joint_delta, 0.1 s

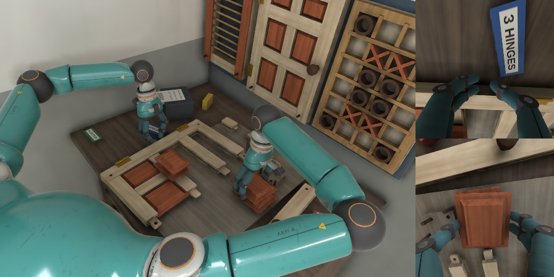R joints 115 90 -71 115 106 -94 -97, 457 -288 68, 1 -2 -100, -86 50 -2, 84, tips 0 -52 146, 12 50 147, -12 49 147. L joints 120 55 -79 83 -69 84 33, 558 81 35, -8 -20 -98, 93 -38 0, 18, tips 0 18 146, 12 -17 147, -12 -17 147. Torso joints 371. Base. Camera -165 -346 742, 72 24 -65, 36 -93 6

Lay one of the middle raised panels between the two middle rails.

R512489501530478494671485t500515500i500489500m500488500 L500500500500500500500499t500500500i500500500m500500500 B500500500
